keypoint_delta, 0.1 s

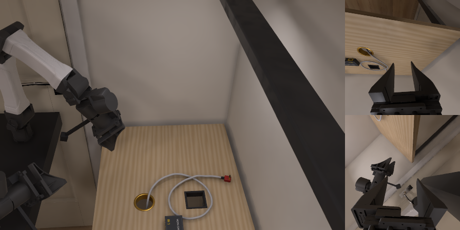R -323 790 606, 42 27 87, -73 66 14, 75. L -193 801 796, 49 86 14, -32 3 95, 43. Camera 919, 2 64 77, 100 -3 0

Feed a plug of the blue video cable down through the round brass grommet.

R500500500 L497498506500501499498501498
